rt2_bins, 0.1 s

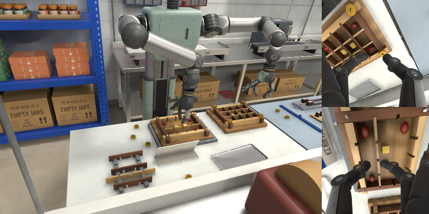R 416 -47 109, -8 -7 -99, -100 1 8, 18, tips 0 -18 145, 23 95 136, 0 17 146, -23 101 131. L 377 455 171, 0 0 -100, 62 78 0, 28, tips 0 24 145, 23 -101 131, 0 -22 147, -23 -103 129. Base. Camera 1252 -458 713, -81 29 -50, 31 95 4

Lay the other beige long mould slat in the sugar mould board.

0 139 112 133 129 127 128 217 128 128 128 128 128 128 128 128 128 128 128 128 128 128 128 128 128 128 198 128 128 128 128 128 128 128 128 128 128 128 128 128 128 128
